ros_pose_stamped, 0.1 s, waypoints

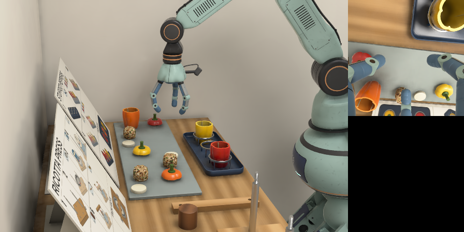R 476 -23 109, 0 1 -100, 21 98 1, 72, tips 0 -44 146, 38 22 146, -38 22 146. Camera 482 1495 616, -1 -94 -33, -100 0 2
pose: {position: {x: 0.4760, y: -0.0231, z: 0.1088}, orientation: {x: -0.107, y: -0.994, z: -0.005, w: 0.002}}
gripper: {position: 0.0717}
thumb: {thumb_x: 0.0000, thumb_y: -0.0436, thumb_z: 0.1462}
index: {index_x: 0.0382, index_y: 0.0220, index_z: 0.1462}
middle: {middle_x: -0.0379, middle_y: 0.0220, middle_z: 0.1461}

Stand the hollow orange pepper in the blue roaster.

pose: {position: {x: 0.5251, y: -0.0444, z: 0.1172}, orientation: {x: -0.109, y: -0.994, z: -0.004, w: -0.001}}
gripper: {position: 0.0722}
thumb: {thumb_x: 0.0000, thumb_y: -0.0439, thumb_z: 0.1463}
index: {index_x: 0.0385, index_y: 0.0223, index_z: 0.1462}
middle: {middle_x: -0.0382, middle_y: 0.0223, middle_z: 0.1461}
